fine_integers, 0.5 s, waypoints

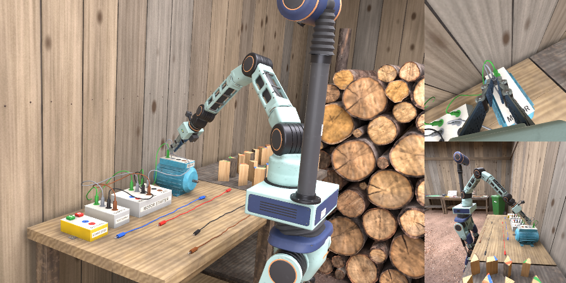R 712 -317 214, 69 -19 -69, -26 -97 0, 13. Base. Camera -438 1335 646, 49 -85 -19, -86 -51 6
71195,-31746,21397,27728,-3672,11770,1276,0,0,0

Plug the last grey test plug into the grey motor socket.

71022,-33871,21152,27744,-3674,11788,679,11,7,1
